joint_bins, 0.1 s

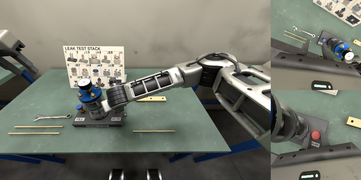R joints 86 4 -104 106 50 -71 -98, 393 104 903, 44 24 -86, 50 -87 1, 29. L joints 101 79 -74 110 -87 106 42, 395 390 1117, 21 4 -98, 20 -98 0, 42. Torso joints 424. Base. Head 0 46. Camera 121 0 1298, 70 0 -72, 0 -100 0

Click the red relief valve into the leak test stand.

128 128 128 128 128 128 128 99 128 128 128 128 128 128 128 97 128 128 128 128 128 128
